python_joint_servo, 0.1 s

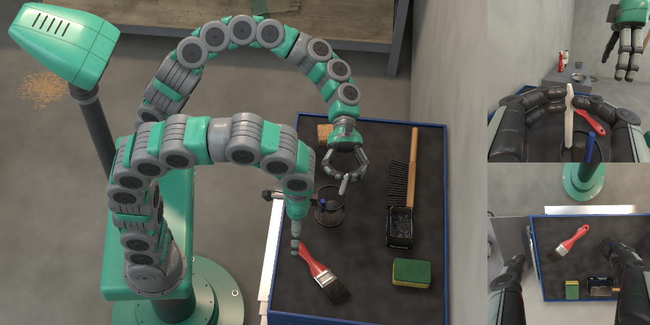R joints 7 1 1 20 -3 33 -90, 454 -279 1185, 0 0 -100, 14 99 0, 126, tips 0 -75 146, 12 74 147, -12 74 147. L joints -27 9 24 21 43 23 -19, 589 -143 1169, -6 -99 -14, -100 6 3, 6, tips 0 13 129, 12 -10 131, -12 -10 131. Camera 387 -1143 2661, -3 58 -81, 100 -2 -5
right.servo_j([0.124, 0.016, 0.022, 0.340, -0.044, 0.578, -1.563])
right.gripper.move(0.126)
right.move_thumb(0.000, -0.075, 0.146)
right.move_index(0.012, 0.074, 0.147)
right.move_middle(-0.012, 0.074, 0.147)
left.servo_j([-0.475, 0.154, 0.427, 0.367, 0.743, 0.405, -0.338])
left.gripper.move(0.006)
left.move_thumb(0.000, 0.013, 0.129)
left.move_index(0.012, -0.010, 0.131)
left.move_middle(-0.012, -0.010, 0.131)

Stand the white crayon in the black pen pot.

left.servo_j([-0.466, 0.158, 0.442, 0.376, 0.721, 0.397, -0.384])
left.gripper.move(0.000)
left.move_thumb(0.000, 0.002, 0.123)
left.move_index(0.012, -0.002, 0.126)
left.move_middle(-0.012, 0.000, 0.125)
